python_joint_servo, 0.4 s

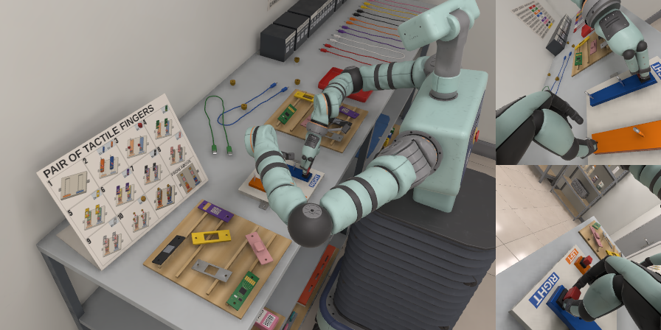R joints 73 20 -62 111 84 -79 29, 348 132 899, 6 3 -100, -1 100 3, 6, tips 13 27 104, 13 54 104, 6 38 53. L joints 51 86 -39 120 117 -63 1, 447 238 951, 0 0 -100, -50 87 0, 17, tips 13 -19 105, 13 -60 106, 5 -36 62. Torso joints 211. Base. Camera 17 1109 1847, 35 -64 -68, -87 -49 1
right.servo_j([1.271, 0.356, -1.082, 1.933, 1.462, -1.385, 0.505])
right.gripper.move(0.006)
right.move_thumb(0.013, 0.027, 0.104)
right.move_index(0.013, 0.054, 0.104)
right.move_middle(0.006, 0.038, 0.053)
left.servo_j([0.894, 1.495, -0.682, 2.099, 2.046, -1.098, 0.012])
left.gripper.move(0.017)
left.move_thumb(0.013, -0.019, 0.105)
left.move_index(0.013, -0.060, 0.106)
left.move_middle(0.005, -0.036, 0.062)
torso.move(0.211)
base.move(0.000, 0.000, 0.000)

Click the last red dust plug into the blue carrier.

right.servo_j([1.268, 0.356, -1.083, 1.925, 1.460, -1.380, 0.493])
right.gripper.move(0.000)
right.move_thumb(0.014, 0.042, 0.099)
right.move_index(0.015, 0.040, 0.099)
left.servo_j([0.895, 1.495, -0.682, 2.098, 2.047, -1.099, 0.011])
left.move_thumb(0.013, -0.018, 0.105)
left.move_index(0.013, -0.061, 0.106)
left.move_middle(0.005, -0.037, 0.062)
